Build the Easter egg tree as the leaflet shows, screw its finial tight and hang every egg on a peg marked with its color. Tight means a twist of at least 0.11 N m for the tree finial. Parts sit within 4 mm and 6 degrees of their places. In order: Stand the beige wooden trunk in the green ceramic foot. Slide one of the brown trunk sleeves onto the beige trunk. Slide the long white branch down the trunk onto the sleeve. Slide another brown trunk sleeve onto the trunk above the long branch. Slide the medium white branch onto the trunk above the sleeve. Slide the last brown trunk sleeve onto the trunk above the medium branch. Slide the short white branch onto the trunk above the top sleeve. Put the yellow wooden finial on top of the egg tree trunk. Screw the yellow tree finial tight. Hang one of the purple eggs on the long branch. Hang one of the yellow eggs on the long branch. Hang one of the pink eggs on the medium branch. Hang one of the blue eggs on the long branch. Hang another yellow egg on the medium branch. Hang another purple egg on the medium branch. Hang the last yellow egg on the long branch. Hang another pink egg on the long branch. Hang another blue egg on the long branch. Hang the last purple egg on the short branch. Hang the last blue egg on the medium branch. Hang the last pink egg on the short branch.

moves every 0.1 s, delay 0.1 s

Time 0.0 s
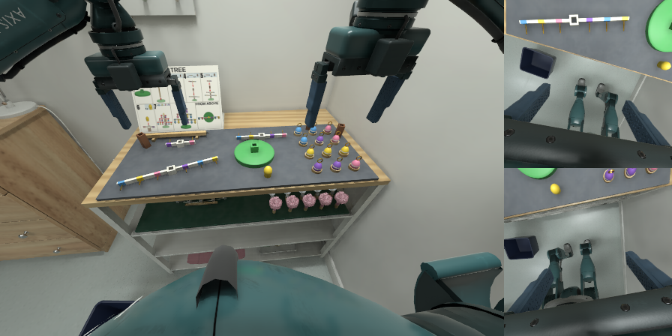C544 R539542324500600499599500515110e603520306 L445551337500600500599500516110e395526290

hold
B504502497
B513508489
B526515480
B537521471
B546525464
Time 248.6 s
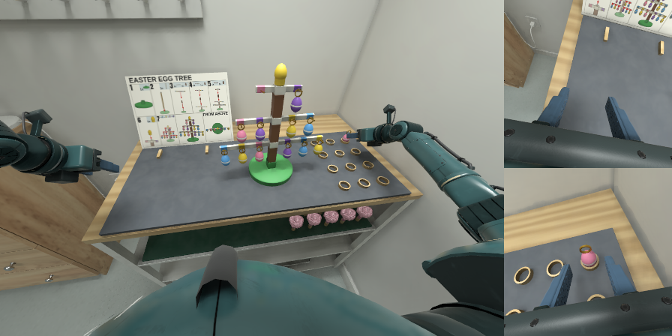C544 R609607412488559580599500515050e611573293 L397584334491582556599500516056e365548238

R496516518500502500500
R497515517
R498513515
R499510512
R499506507
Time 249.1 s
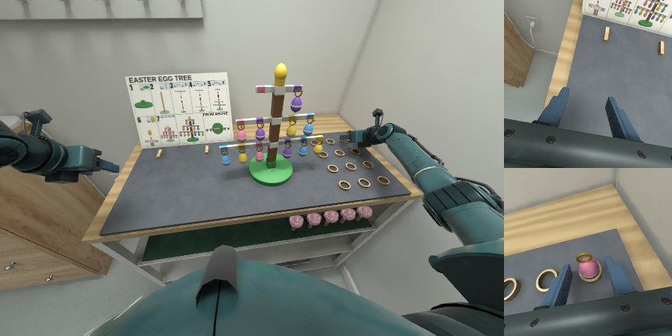C544 R607614420489559580599500514050e601575302 L397584333491582556599500516056e365548238

hold
hold
R500500500500500500460
R500501500500500500460
R500500500500500500460
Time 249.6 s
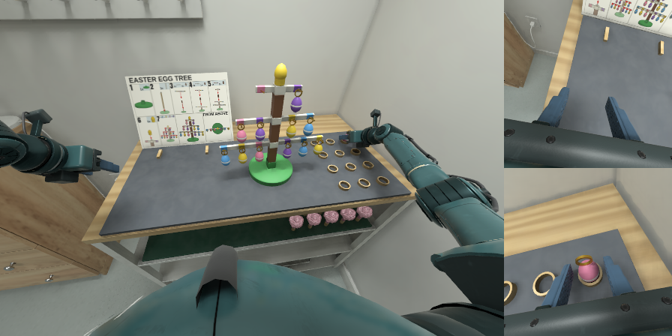C544 R607615421489559580599500514042e598574304 L397584333491582556599500516056e365548238

R500500500500500500462
hold
hold
R500498500
R499486499
R498474498
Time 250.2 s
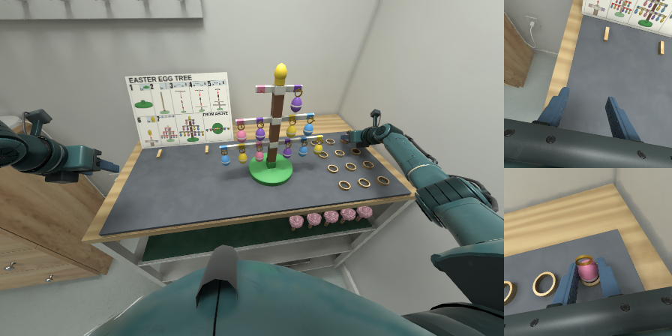C544 R607615421489559580599500514029e598574304 L397584333491582556599500516056e365548238

R493468493e519490488
R486468486
R478470478
R471470473
R468470470
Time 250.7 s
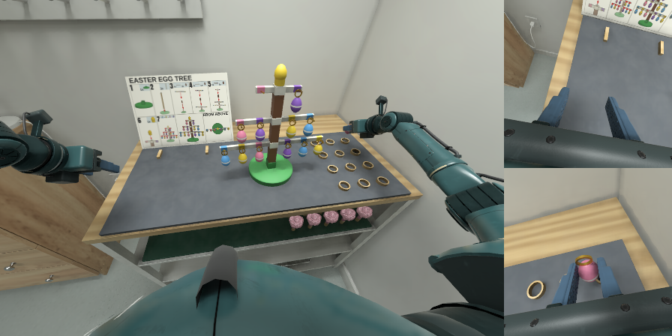C544 R601600416489558580599500513029e609571297 L397584334491582556599500516056e365548238

R468470470499499500500
R468470470
R468470469500499500500
R468470468
R469471467500499501500
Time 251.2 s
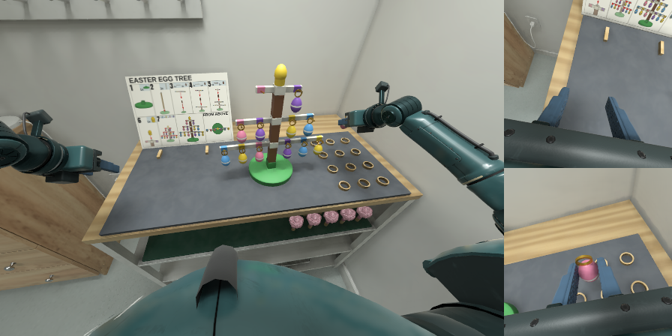C544 R584583399489559580599499514029e618566287 L397584333491582556599500516056e365548238

R470472467
R470472466499499500500
R470473465
R471474464500499500500
R470474465
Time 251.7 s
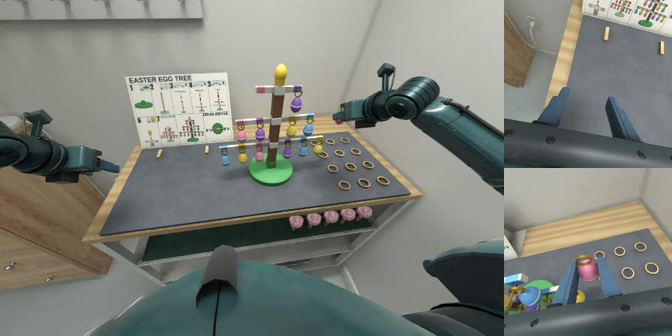C544 R567568380488559580599500515029e621561284 L397584333491582556599500516056e365548238

R466476467500499500500
R461479471
R456482476499498500500
R452485481
R449488486
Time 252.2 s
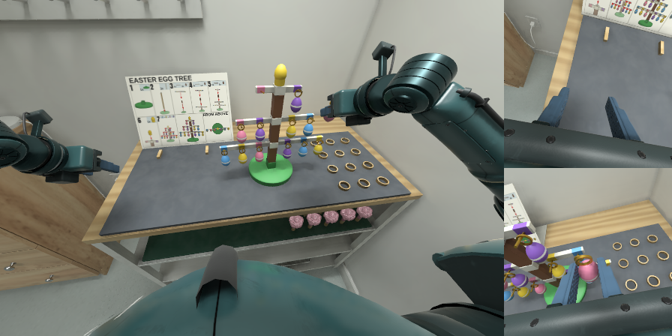C544 R548556363486559580599500517029e615562294 L397584333491582556599500516056e365548238

R448490490
R447493494500499500500
R446495496e456487532
R449496498501499500500e463479525
R459497500e470480518
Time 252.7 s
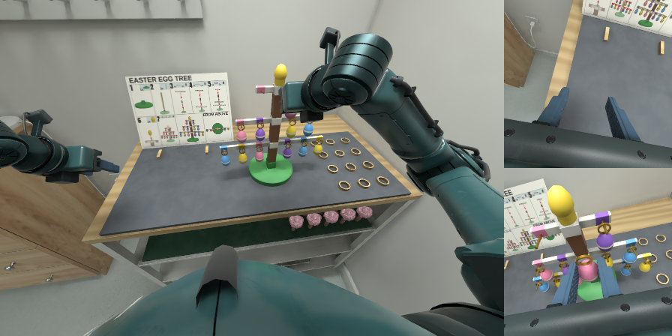C544 R519551357486559579598500518029e589561315 L397584333491582556599500516056e365548238

R470499500500499500500e479484512
R485500500e491490505
hold
R500500500
hold
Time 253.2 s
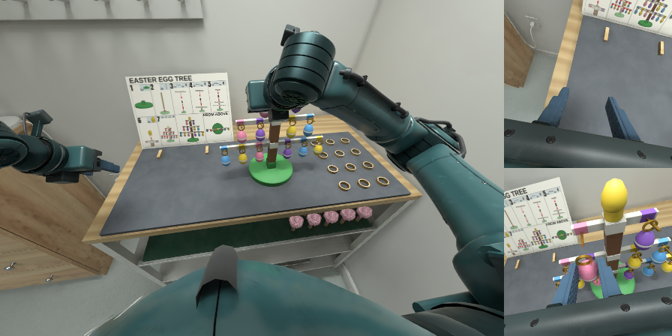C544 R506551357485559580598500519029e580553321 L397584334491582556599500516056e365548238

R499500502
R499501510
R498502517
R497503519
R496503517
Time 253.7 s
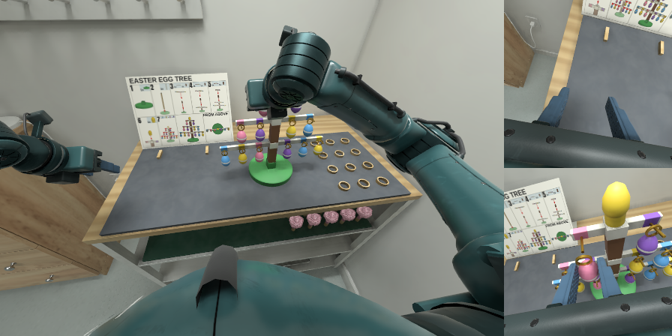C544 R505551361485559580598500519029e579554321 L397584333491582556599500516056e365548238

R497504513
R499506509
R500504505
R500501502500500500510
hold
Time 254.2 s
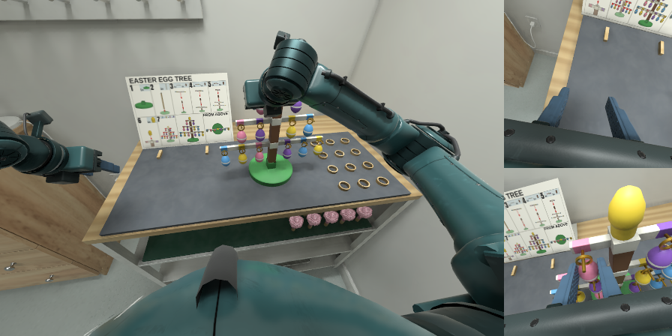C544 R504554367485559580598500519029e579555321 L397584333491582556599500516056e365548238

hold
hold
hold
hold
R503498486
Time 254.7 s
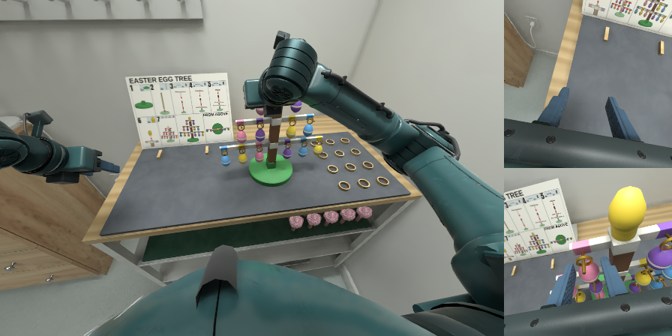C544 R504553367485559580598500519039e579555321 L397584333491582556599500516056e365548238

R506497473
R512497470
R519497473e520491494
R530497481e535486487
R539497489500500500540e541492480
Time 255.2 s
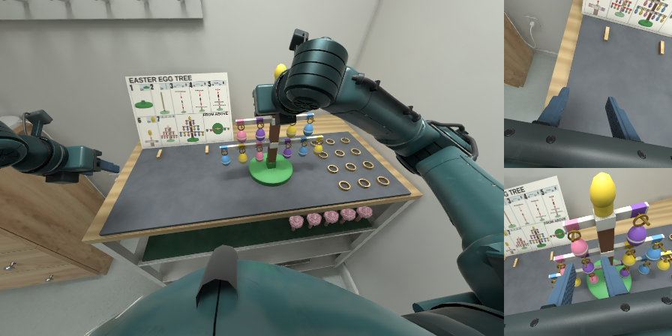C544 R511551354485558580598500519039e584553319 L397584333491582556599500516056e365547238

R546498494500500500540e546498472
R552499495499500500540
R555497495499500500538
R553497495
R545498496
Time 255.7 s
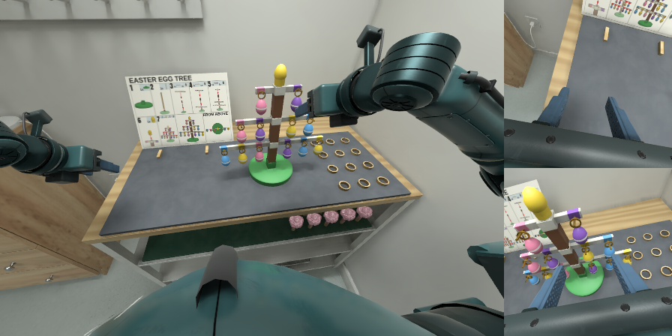C544 R538550351484559579598500519074e610551302 L397584333491582556599500515056e365548238

R533498497
R517499499
R506500500
hold
hold
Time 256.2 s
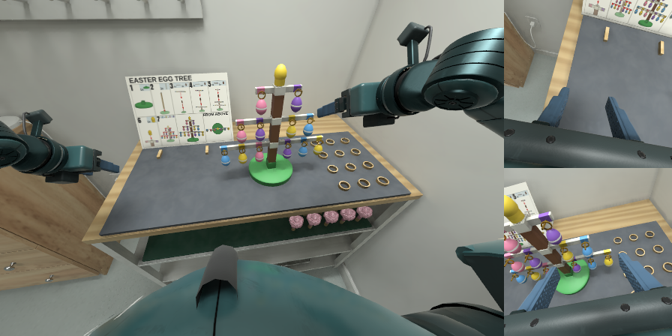C544 R550549350484559579598500519090e623548286 L397584333491582556599500516056e365548238

hold
hold
hold
hold
hold
